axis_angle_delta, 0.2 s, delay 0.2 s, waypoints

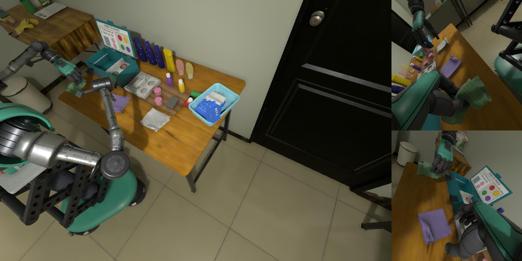R 450 -127 858, 9 13 -99, 56 81 16, 55, tips 15 11 124, 21 82 125, 4 82 125, -12 82 122, -27 85 109. L 443 178 820, 0 1 -100, 0 100 1, 1, tips 17 -39 125, 21 -56 127, 4 -54 126, -13 -48 122, -28 -49 109. Base. Camera 120 -858 1528, 42 30 -86, 48 -87 -7

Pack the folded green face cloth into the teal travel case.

right position: -0.5 8.1 -2.7; rotation: 0.22 -0.14 0.97 15.3; gripper: 5.6; thumb: 0.0 -0.1 0.0; index: 0.0 0.0 0.0; ring: 0.0 0.0 0.0; little: 0.0 0.0 0.0
left position: -0.1 -0.1 -1.2; gripper: 0.0; thumb: 0.2 -3.5 -1.8; index: -0.1 2.3 -1.0; middle: 0.0 1.1 -0.6; ring: 0.0 0.1 -0.1; little: 0.0 0.0 0.0
base: 0.0 0.0 0.0
